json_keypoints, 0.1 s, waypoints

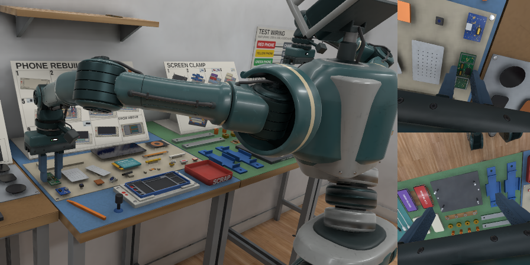R 312 -272 271, 0 0 -100, 0 100 0, 110. L 514 462 20, 0 0 -100, 1 100 0, 25. Base. Camera -346 793 460, 68 -67 -31, -67 -73 11
{"right": {"points": [312.2, -272.3, 390.9, 312.1, -337.3, 270.9, 312.2, -207.3, 271.0]}, "left": {"points": [514.1, 461.6, 140.0, 514.2, 484.7, 20.1, 513.9, 439.3, 19.9]}, "base": [0.0, 0.0, 0.000]}

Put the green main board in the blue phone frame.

{"right": {"points": [312.4, -272.1, 391.0, 312.3, -337.1, 271.0, 312.4, -207.1, 271.0]}, "left": {"points": [513.3, 462.1, 146.7, 514.3, 483.5, 26.6, 514.0, 440.4, 26.7]}, "base": [0.0, -0.2, 0.000]}
